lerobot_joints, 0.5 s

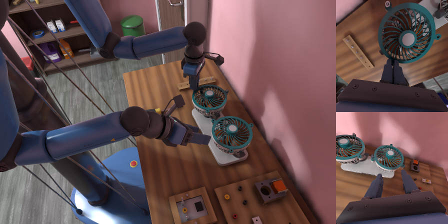R joints -6 -29 126 1 -45 151, 427 -175 184, 78 9 -62, 39 -84 37, 51. L joints -19 8 100 0 -108 167, 458 85 145, 0 0 -100, -53 -85 0, 7. Torso joints 794. Base. Camera 335 -557 768, 1 64 -76, 99 -11 -8
{"right_j1.pos": -6.4, "right_j2.pos": -29.3, "right_j3.pos": 125.7, "right_j4.pos": 0.6, "right_j5.pos": -44.5, "right_j6.pos": 151.5, "right_grip.pos": 54, "left_j1.pos": -19.1, "left_j2.pos": 8.0, "left_j3.pos": 100.2, "left_j4.pos": 0.0, "left_j5.pos": -108.2, "left_j6.pos": 167.1, "left_grip.pos": 8, "t1.pos": 794.4, "forward.pos": 0.0, "left.pos": 0.0, "turn_left.pos": 0.0}

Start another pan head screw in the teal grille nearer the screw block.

{"right_j1.pos": -6.4, "right_j2.pos": -29.3, "right_j3.pos": 125.6, "right_j4.pos": 0.6, "right_j5.pos": -44.6, "right_j6.pos": 151.5, "right_grip.pos": 54, "left_j1.pos": -19.1, "left_j2.pos": 7.9, "left_j3.pos": 100.1, "left_j4.pos": -0.1, "left_j5.pos": -108.0, "left_j6.pos": 129.4, "left_grip.pos": 0, "t1.pos": 794.2, "forward.pos": 0.2, "left.pos": 0.1, "turn_left.pos": 0.0}
